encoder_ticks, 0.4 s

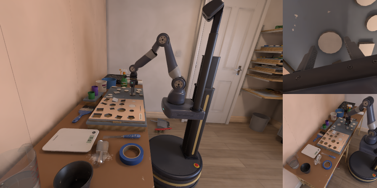R joints 16 32 99 0 48 -10, 446 -110 81, 0 0 -100, -11 -99 0, 65. Torso joints 433. Base. Camera 414 1051 484, -4 -94 -34, -100 2 7
2229,2416,3180,2048,2595,1939,65,433,0,0,2048

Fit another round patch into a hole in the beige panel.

2231,2435,3185,2048,2571,1938,65,433,0,0,2048
